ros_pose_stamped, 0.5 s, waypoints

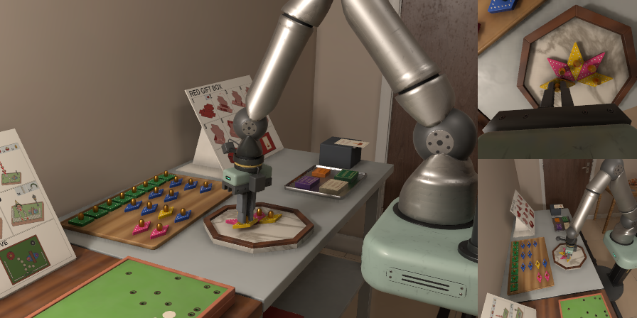R 448 51 44, 5 -2 -100, -38 -92 0, 12. Camera -93 1085 526, 46 -84 -28, -88 -48 1
pose: {position: {x: 0.4479, y: 0.0513, z: 0.0441}, orientation: {x: 0.980, y: -0.196, z: 0.024, w: 0.003}}
gripper: {position: 0.0118}

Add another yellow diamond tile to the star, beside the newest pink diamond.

pose: {position: {x: 0.4492, y: 0.0501, z: 0.0334}, orientation: {x: 0.980, y: -0.196, z: 0.025, w: 0.003}}
gripper: {position: 0.0000}
